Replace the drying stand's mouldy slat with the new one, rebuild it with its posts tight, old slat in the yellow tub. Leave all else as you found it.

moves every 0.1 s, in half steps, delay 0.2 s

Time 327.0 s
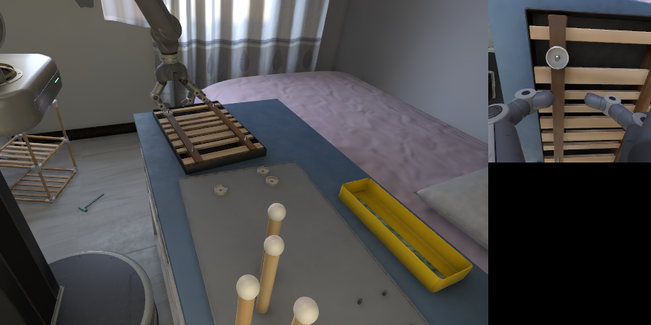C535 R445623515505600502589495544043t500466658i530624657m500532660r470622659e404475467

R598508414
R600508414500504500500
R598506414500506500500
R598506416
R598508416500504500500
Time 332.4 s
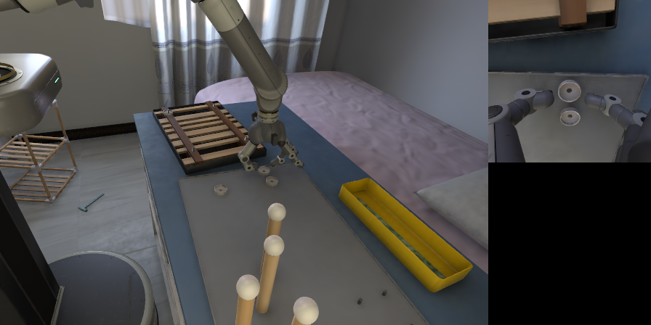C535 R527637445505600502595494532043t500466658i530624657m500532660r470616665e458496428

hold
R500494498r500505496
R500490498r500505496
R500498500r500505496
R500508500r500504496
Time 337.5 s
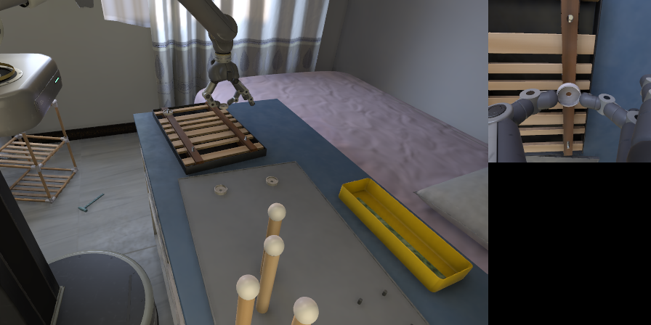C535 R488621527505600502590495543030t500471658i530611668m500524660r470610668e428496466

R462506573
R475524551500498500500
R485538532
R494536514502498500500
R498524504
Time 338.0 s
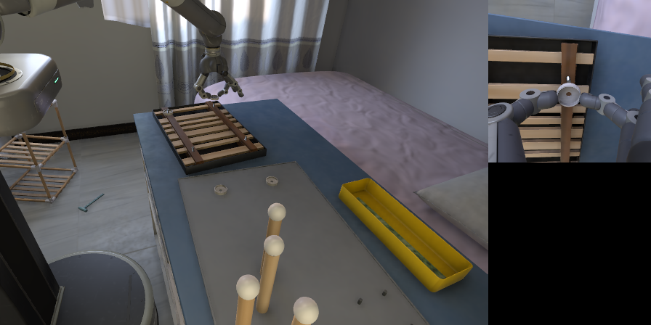C535 R478624547505600501589495545030t500471658i530611668m500524660r470610668e422509475

R500512500
hold
hold
hold
hold
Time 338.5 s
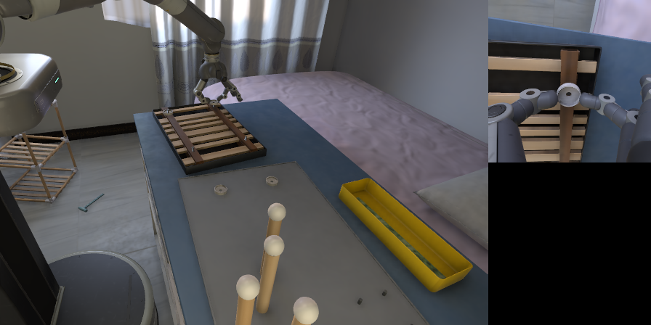C535 R477629549505600502589495546030t500471658i530611668m500524660r470610668e422515476

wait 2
R502500498
R502502498
R500506498
R500508500
R500508500
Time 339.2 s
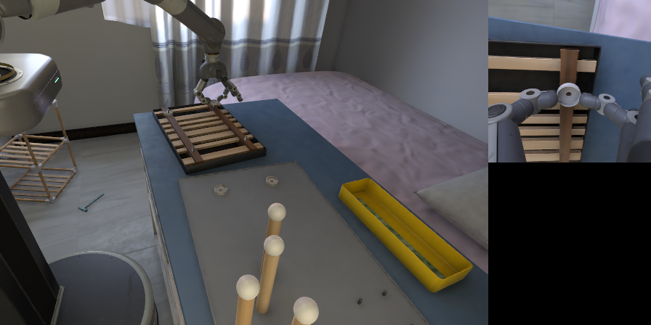C535 R478629548505600502589495546030t500471658i530611668m500524660r470610668e422515476

R500508500
R500510500
R500512500
R500512498
hold
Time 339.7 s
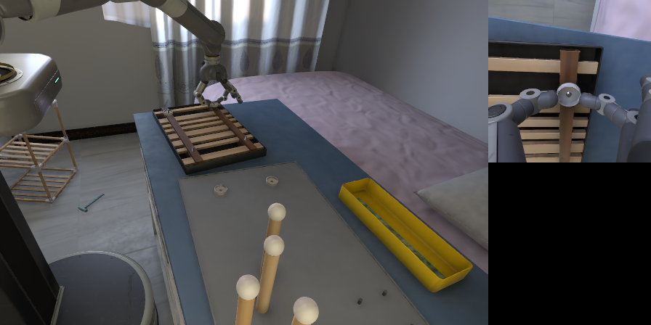C535 R478631549505600502589495546029t500471658i530611668m500524660r470610668e422517476

R500502500
hold
hold
Rm500498499
Rt500501500m500499500
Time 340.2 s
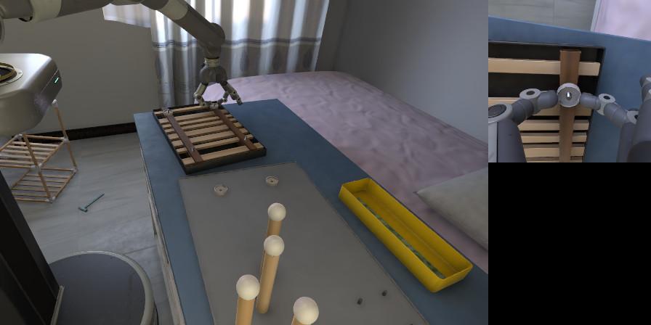C535 R478633549505600502589495546029t500471658i530611668m500524660r470610668e423518476

Rt500499500m500501500
Rt500497500m500502500
Rt500496500m500504500
Rt500494500i500503498m500507500r500503498
Rt500496500i500508494r500508494
Ri500510492r500510493
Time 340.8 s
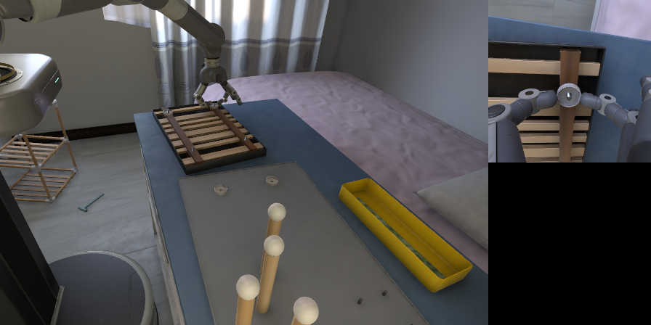C535 R478633549505600502589495546033t500469658i530611668m500526660r470610668e423518476

Ri500509493r500509493
R500490500i500507495r500507495
R500474498
R506460486i500502498r500502498
R515450468
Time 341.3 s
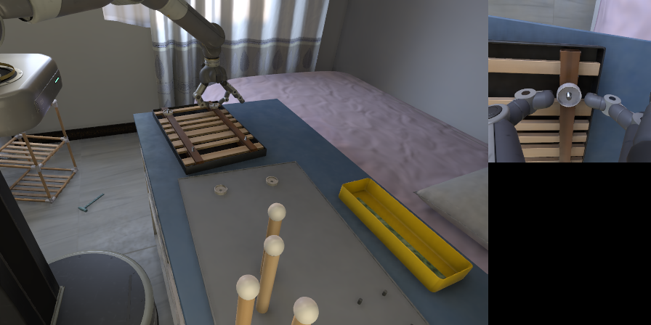C535 R478633548505600502589495546043t500466658i530622660m500532660r470621660e423517476

R529460439500502500500r500501499
R542482409498504502500i500504497
R552500389498504502500
R559506381500504500500i500502498
R557506379500504500500
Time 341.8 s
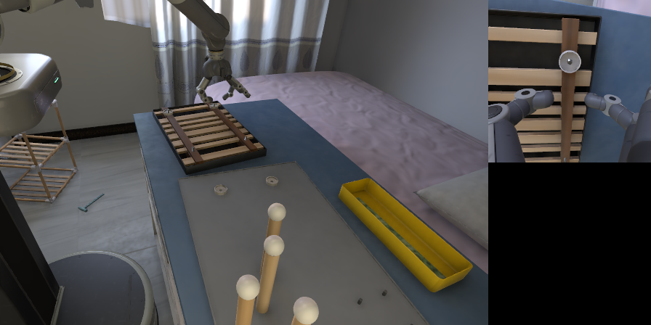C535 R484623536505600502589495545043t500465658i530623659m500532660r470625657e425502471

R557506379498506500500e535468455
R557506379498506500500e537476455
R557508381500504500500e541480447
R559506379500504500500e543484443
R557506377500504502500e543488443
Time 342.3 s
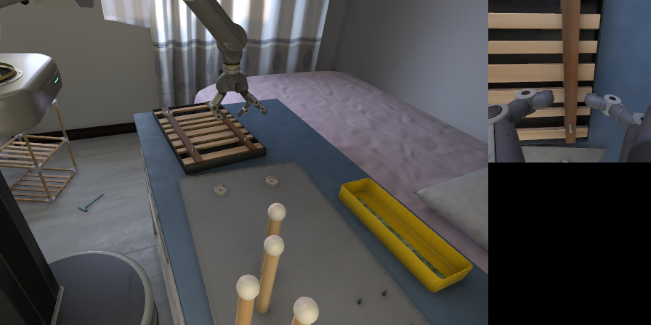C535 R499625503505600502591495541043t500465658i530625657m500532660r470625657e436491457

R557506381500506500500e541492443
R557506381498506500500e541498439
R557506379498504500500e541502437
R559506379500504500500e539504437
R557508381500506500500e537510437
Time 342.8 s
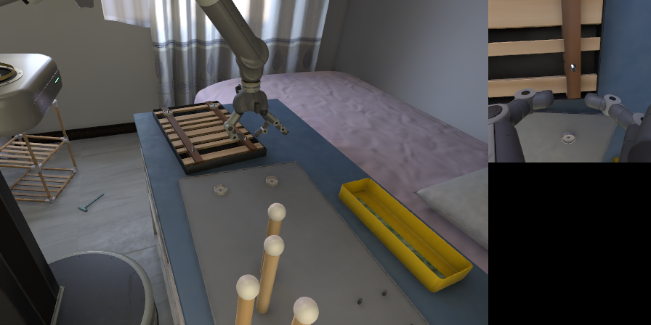C535 R515627470505600502593495537043t500465658i530625657m500532660r470625657e448488441

R555508383
R546518401500504500500
R534534425
R521544456
R510540484
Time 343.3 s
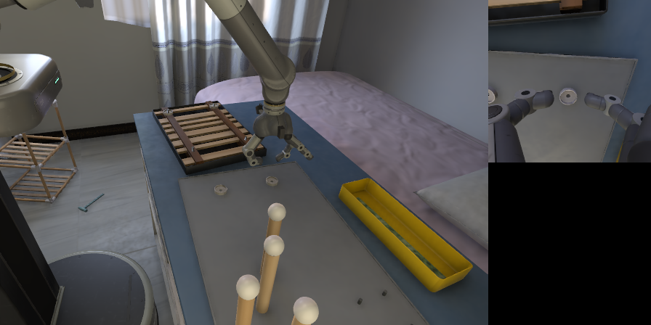C535 R529628440505600502594495534043t500465658i530625657m500532660r470625657e458491423

R502526498
hold
hold
hold
R500502500t500502500m500499500
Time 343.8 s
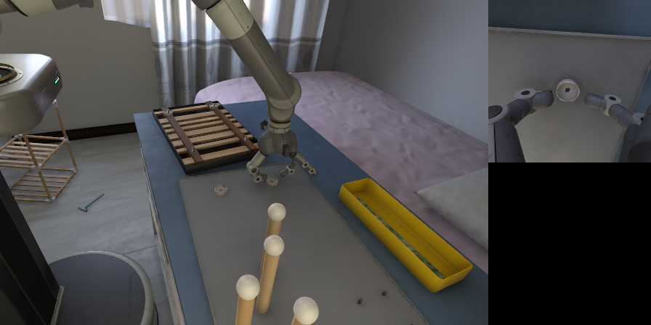C535 R533638432504600502594495533043t500465658i530625657m500532660r470625657e462498420

R500510500t500507500m500495500
R498518502
R498514502m500495500
Rt500503500m500495500
Rt500502500m500495500
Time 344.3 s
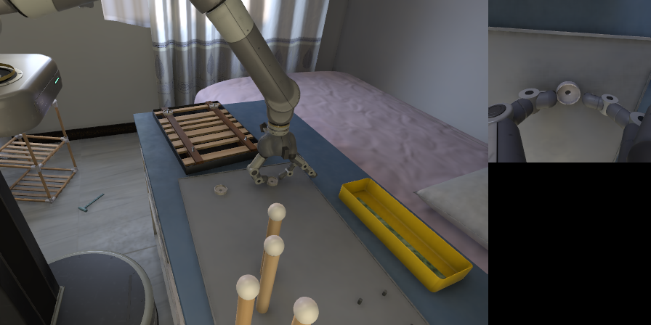C535 R533640432504600502594495533034t500471658i530625657m500528660r470625657e462500420

R500500500500502500500t500503500m500495500
R500500500t500499499i500499501m500498499r500499501
Rt500500498i500494505m500497498r500494505
Rt500502498i500493506m500496498r500493506
Rt500503499i500493506r500492506
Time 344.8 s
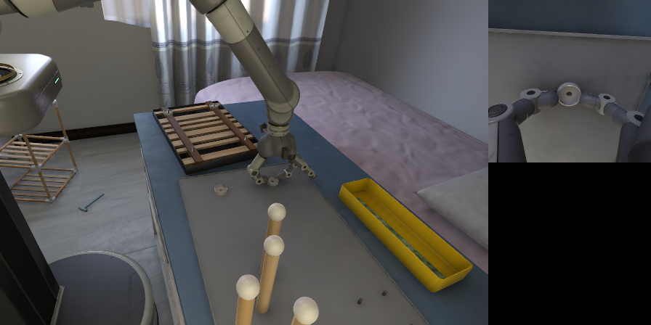C535 R533640432505600502595495532029t500472659i530625657m500525661r470625657e462500420

R500498500i500493505r500493505
R500496500r500494505
R500492500i500496502r500495503
R500490500i500497502
hold
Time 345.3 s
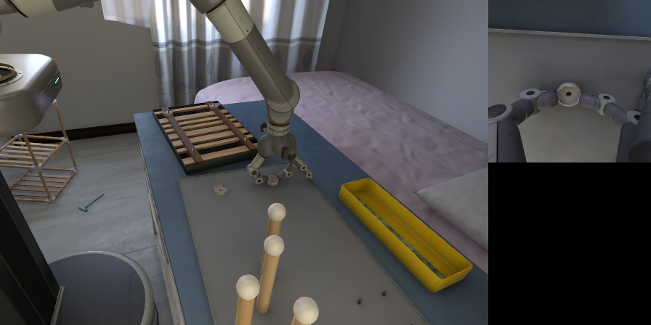C535 R533640433505600502595495532029t500472658i530613666m500524660r470614666e462500420

R500498500
hold
hold
R500490500
R498480500
R490464504
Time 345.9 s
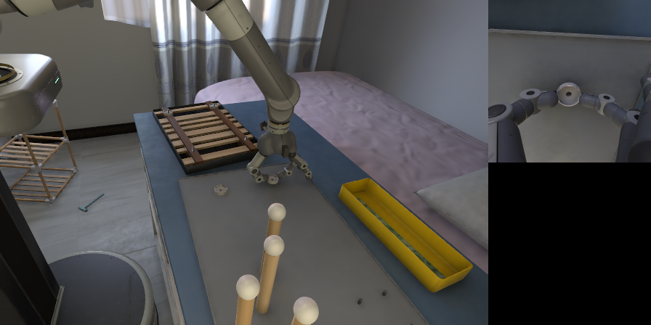C535 R533639433505600502595495532029t500472658i530611667m500524660r470610667e462499420

R478456510500498500500
R458460517500496500500
R435472525500496500500
R415478534498494500500
R401482540498494502500
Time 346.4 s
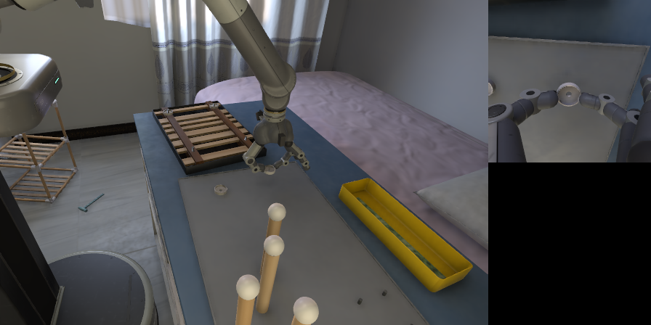C535 R528630435505600502594495533029t500472658i530611667m500524660r470611667e458489421

R397484542500494502500
R395484542500494502500
R395482542500492502500
R395482544500492502500
R397484542500494502500
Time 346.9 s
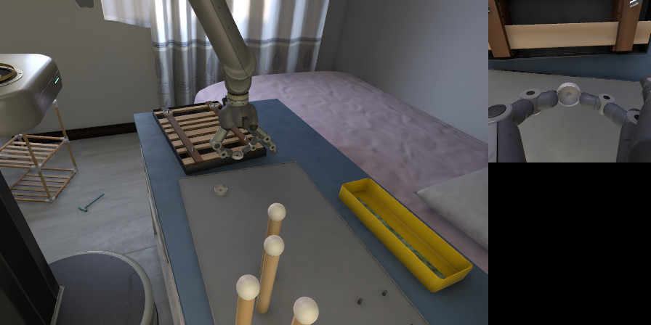C535 R502625445505600502592495538029t500472658i530611667m500524660r470611667e445474428

R403486540498494500500
R417492534498494500500
R433502527500496502500
R456520517
R472536509500498502500
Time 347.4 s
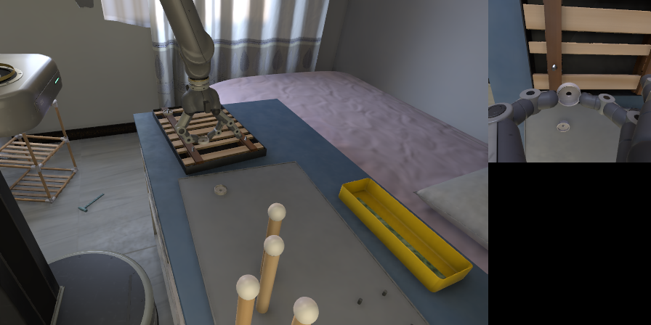C535 R474621456506600502589494544029t500472658i530611667m500524660r470611667e431463436

R486536506
R496524502
R500510500
hold
hold
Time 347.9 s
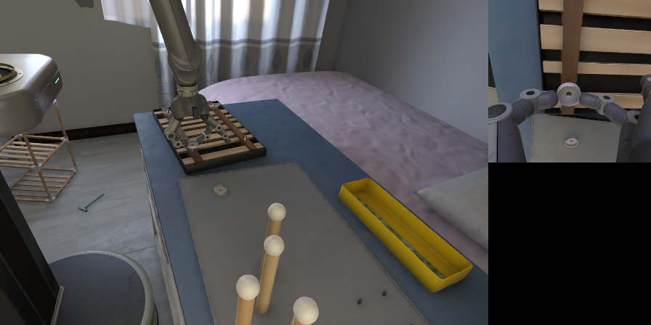C535 R467628459505600502589495546029t500472658i530611667m500524660r470611667e431467440

hold
R502502500
R504502500
R502504500
R500506500
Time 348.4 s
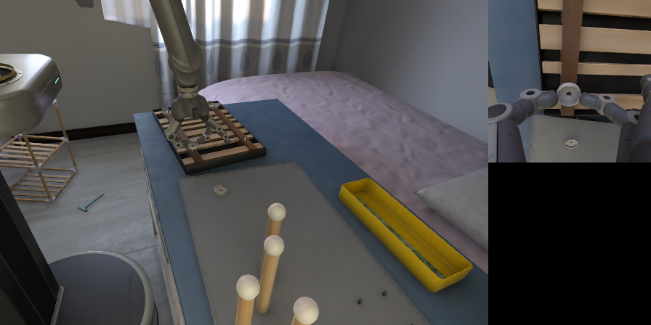C535 R467628459504600502589495546029t500472658i530611667m500524660r470611667e432467440

R500508500
R500510500
R500510500
R500510500
R500512500
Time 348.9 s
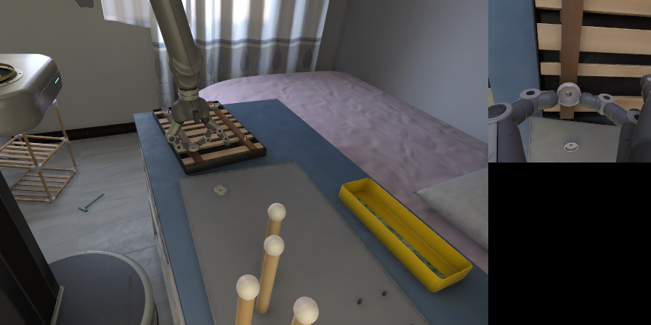C535 R468630459504600502589495546029t500472658i530611667m500524660r470611667e433469440

R500512500
hold
hold
hold
Rt500501500r500500501
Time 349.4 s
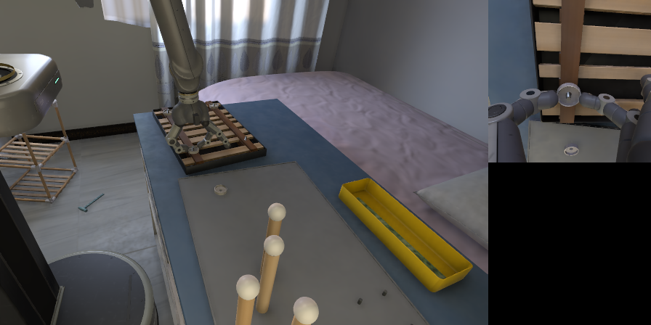C535 R468633459504600502589495546029t500472658i530611667m500524660r470611667e434471441

Rm500499500r500500501
Rt500499500m500501500r500499500
Rt500498500m500503500r500499500
Rt500496500m500504500
Rt500494500i500502498m500507500r500503498
Ri500508494r500509494
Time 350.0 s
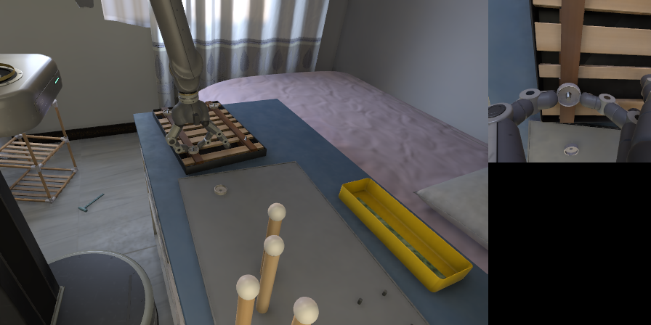C535 R468633459504600502589495546032t500471658i530611667m500526660r470610668e434471441

Rt500497500i500510492r500510493
Ri500509494r500509493
R500494500i500506495r500506495
R500482498i500503497r500505496
R504470494i500501499
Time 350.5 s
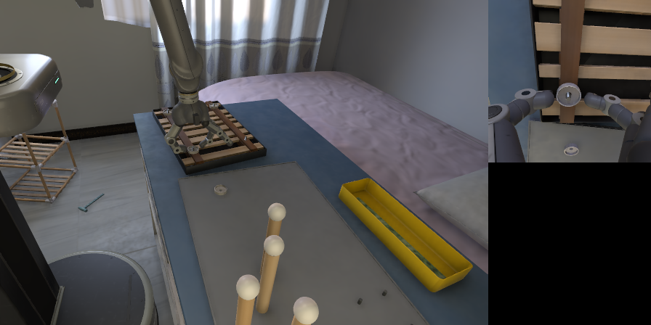C535 R468633459504600502589495546043t500466658i530621660m500532660r470620661e434471441

R510460480i500505496
R525462463500504500500i500505496
R541482437500508500500
R554504417500508500500
R562514403500510502500i500501499
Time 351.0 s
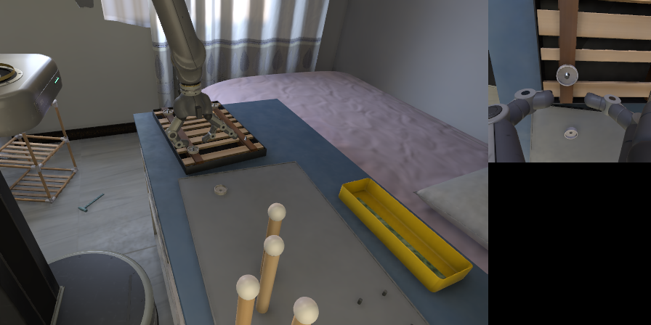C535 R472624453505600502590495544043t500465658i530624658m500532660r470625657e432465436

R564516397500512500500
R564516399500510500500
R556522411500508500500i500502498
R542538433500508500500
R527546459
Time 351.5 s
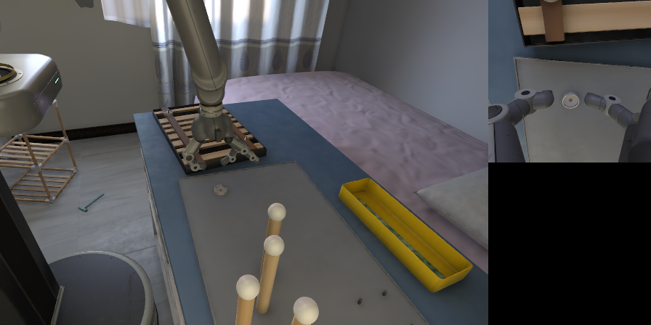C535 R489628427504600502593495535043t500465658i530623658m500532660r470625657e445468418

R512540482500502498500
R502526496
R500512500
R500502500
hold
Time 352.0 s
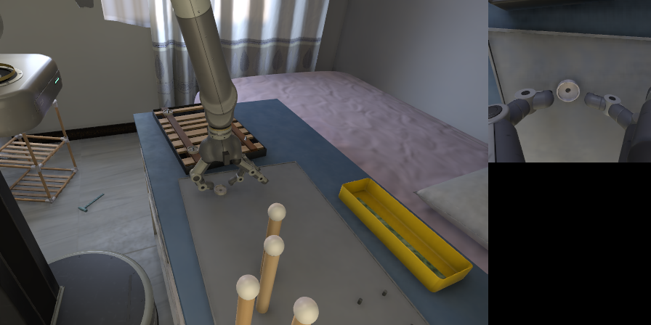C535 R494638419505600502594495532043t500465658i530623659m500532660r470625657e453477411

hold
R500510500t500507500i500502498m500495500
R500520500
Rm500495500
R500504500t500504500m500495500
R500500500m500495500
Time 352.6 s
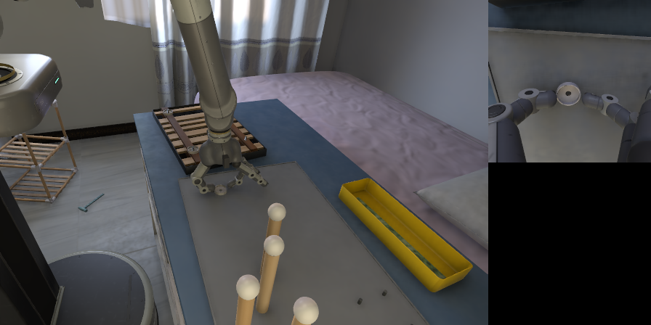C535 R494640419505600502594495532034t500470658i530622659m500528660r470625657e455479412

Rt500503500m500495500
Rt500499499i500502498m500498499r500499501
Rt500500499i500499501m500497498r500495505
Rt500502499i500498502m500495498r500493506
Ri500497502
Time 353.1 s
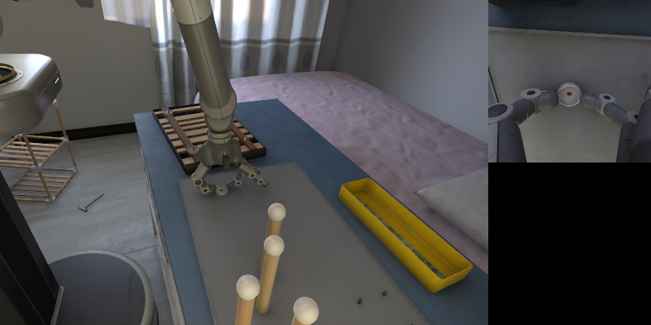C535 R494640419505600502594495532030t500472658i530621660m500525661r470624657e455479412

R500498500i500497502m500496499
R500496500t500502499i500498502r500501499
R500492500i500495504r500502498
R500490500
R500492500i500498501
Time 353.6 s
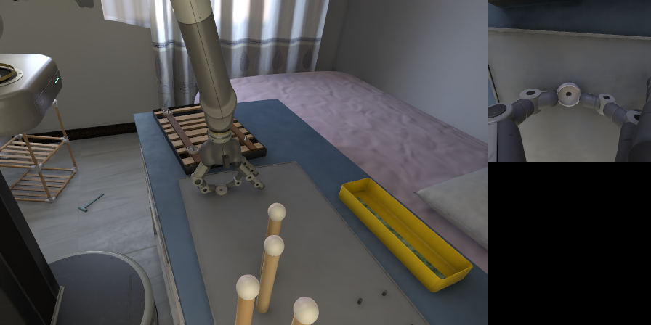C535 R494640419505600502594495532029t500472658i530617663m500524661r470614666e455479412

hold
Ri500499500
Ri500497502r500505496
hold
R500490500
R500478502
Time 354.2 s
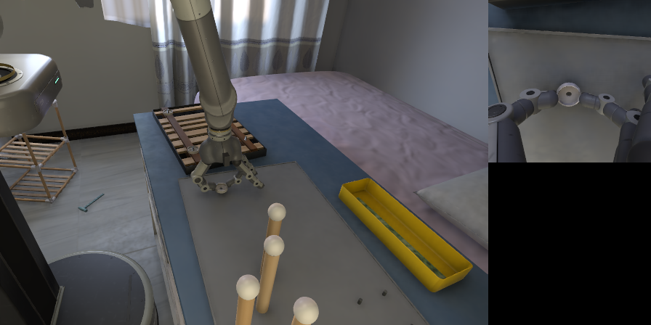C535 R494639419505600502594495532029t500471658i530612666m500524661r470612668e454478412

R504462512
R509454528500498500500
R517460554500496500500
R522472579498494500500
R528478601498494502500
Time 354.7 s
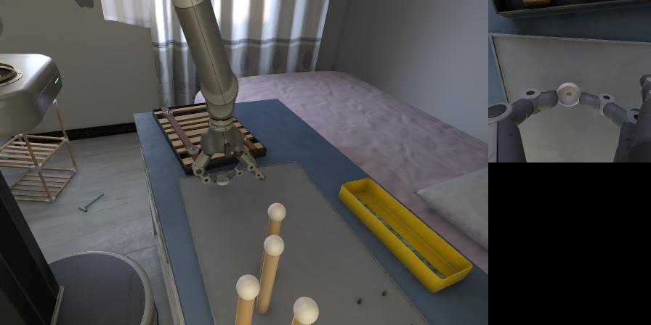C535 R495631422505600502594495533029t500471658i530611668m500524661r470612667e450473413

R534480613500492500500e484516570
R533482615500492500500
R533480617500492500500
R533480615500492498500
R534482611502492498500
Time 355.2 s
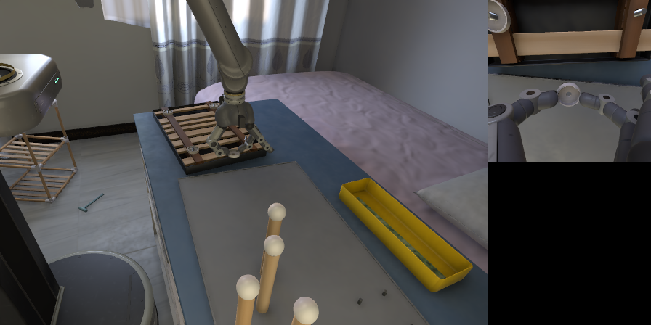C535 R502625449504600502592496539029t500471658i530611668m500524661r470612667e445475430

R528488597502494500500
R522496581500496500500
R517516556500496498500
R511534536
R506536516
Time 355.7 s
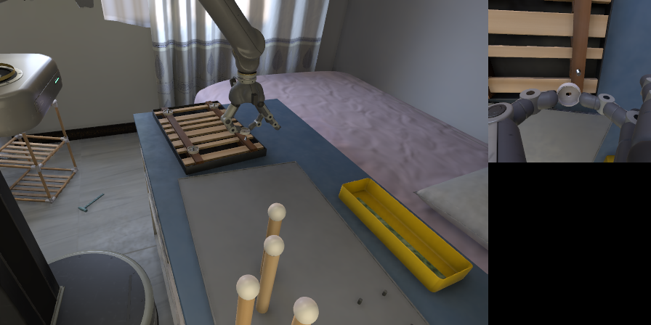C535 R511621477504600501590496544029t500471658i530611668m500524661r470612667e444484443

R502526504
R500512500
hold
hold
hold
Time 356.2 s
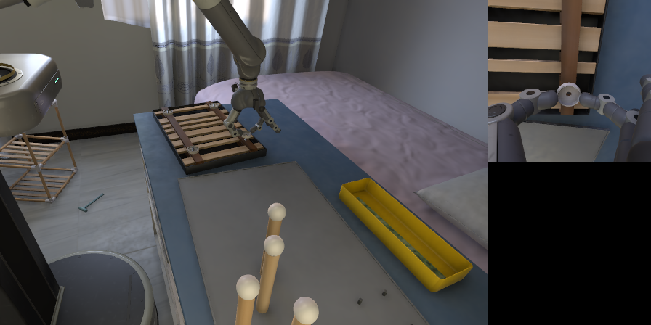C535 R512628482505600502589495545029t500471658i530611668m500524661r470612667e446491446

R498500498
R498502498
R500504498
R500506500
R500508500
R500510500
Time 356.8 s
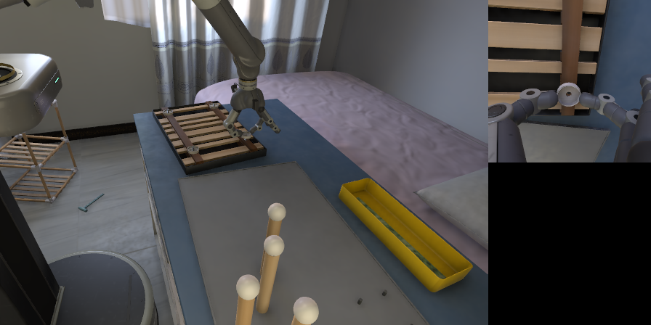C535 R512629482505600502589495545029t500471658i530611668m500524661r470612667e446491446

R500510500
R500510500
R500510500
R500510500
R500506498
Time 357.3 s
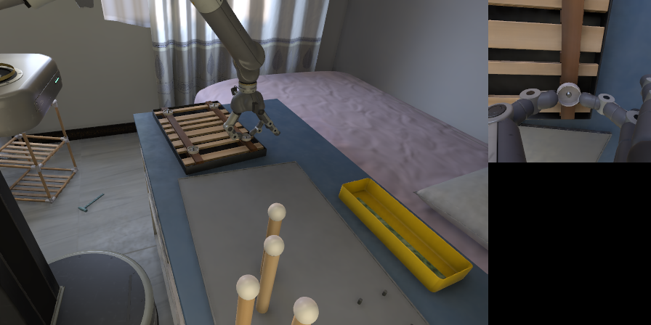C535 R512631482505600502589495545029t500471658i530611668m500524661r470612667e446493446

hold
hold
R500500500
Rm500497498r500503498
Rt500501500m500499500r500501499
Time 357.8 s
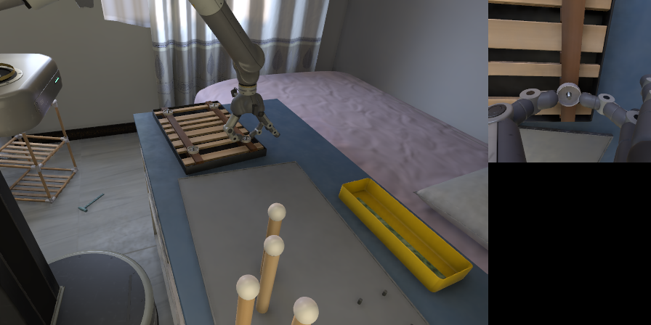C535 R512633482505600502589495545029t500471658i530611668m500524661r470612667e447494447

R500500500500498500500t500499500m500501500r500501500
Rt500497500m500502500
Rt500496500m500504500
R500500500500502500500t500494500i500505496m500508500r500503497
R500498500t500496500i500509493m500506500r500507494
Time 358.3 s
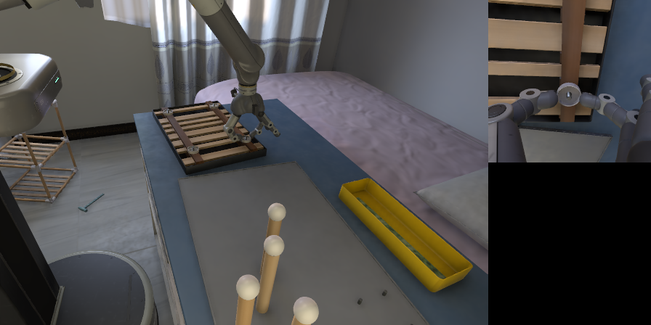C535 R512633482505600502589495546031t500471658i530611668m500525661r470614666e447494446

R498492500i500511492r500506496
R498482500i500509493m500501499r500506495
R500470500r500505496
R500462500r500508493
R500466500i500504496r500507494
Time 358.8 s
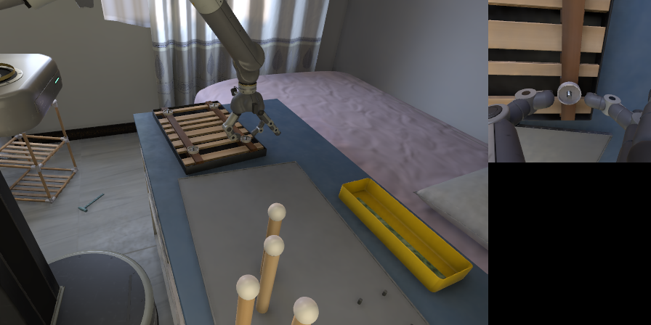C535 R512631482505600502589495545043t500466658i530621660m500532661r470615665e446493446

R500478500
R500490500
Ri500503497
Ri500503497
hold
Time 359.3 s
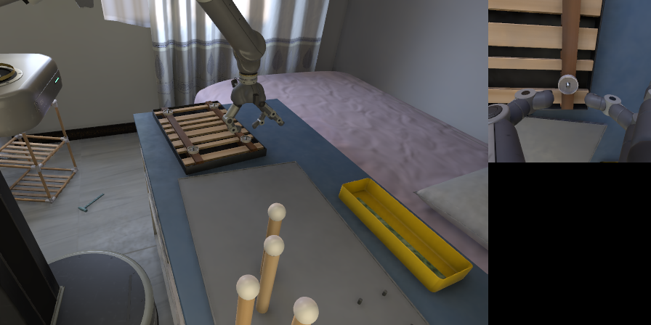C535 R512624482505600502589495545043t500465658i530621660m500532660r470624657e444488445

Ri500505496
Rt500494507m500507507
Rt500478517m500525517
Rt500458519m500545518
Rt500452510m500547509
Rt500468503m500531501
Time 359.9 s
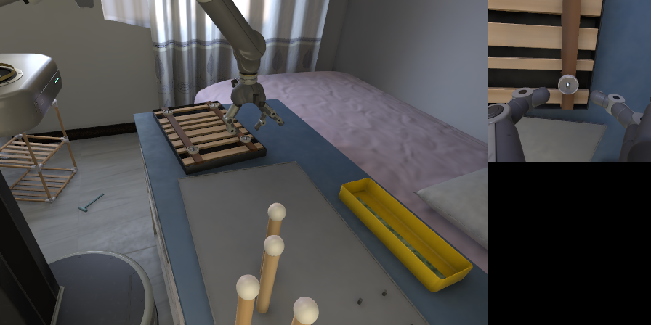C535 R512624482505600502589495545074t500452671i530625657m500550673r470624657e444488445

Rt500482498m500514499
Rt500492498
Rm500501500
R500496500t500502499m500496500
R500486498t500511500m500488500
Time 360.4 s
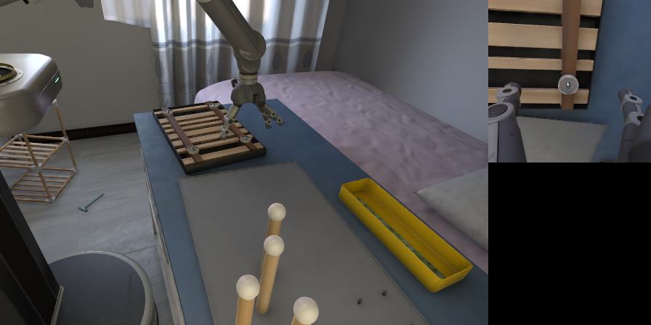C535 R512624482505600502589495545152t500409677i530625657m500591678r470624657e444488445

R500474494t500511499
R502458478t500510499m500490499
R505446460t500507499m500490499
R506450430500500502500t500507500m500489500
R508458406t500506500m500488500
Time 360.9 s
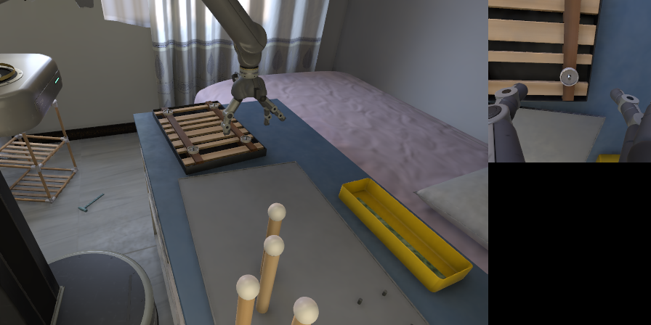C535 R512617479505600502589495545131t500422676i530625657m500576678r470624657e443484443

R510464394t500507500m500488500
R510464390498500502500t500507500m500488500
R508466388t500508500m500488500
R509466386498500504500t500508500m500488500
R511466386t500509500m500488500
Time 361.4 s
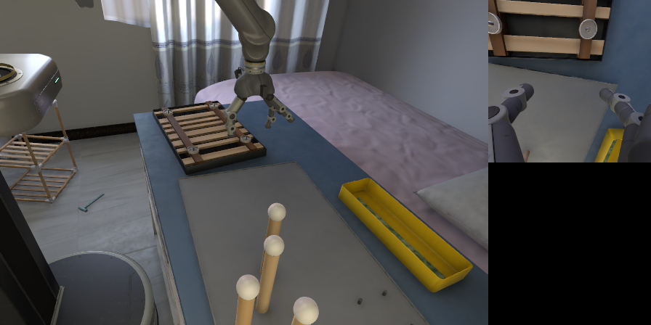C535 R514606455504600502589495546106t500430676i530625657m500559678r470624657e443471429

R511466386t500509500m500488500
R511464386t500510500m500495500
R511464386t500510500m500495500
R511466386498500502500t500509500m500496500
R510466388t500511500
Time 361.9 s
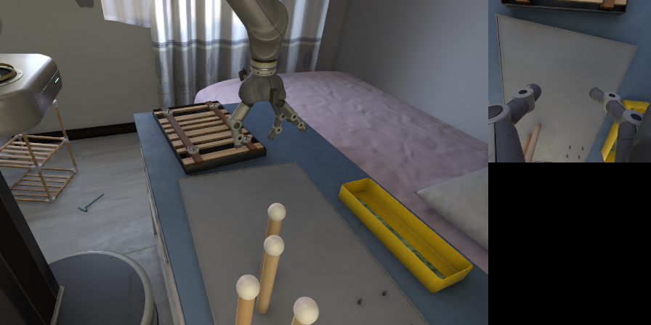C535 R517596421503600501589497546076t500444676i530625657m500542678r470624657e441462411

R510466388500500502500t500511500
R511464386500500502500t500502499i500498501m500495499r500499501
R511466386498500502500t500501499i500495504m500495499r500495504e499496460
R510466388498500502500t500501500i500501500m500499500r500500499e501498462
R508466390t500505500i500499501m500498500r500498501e501502458
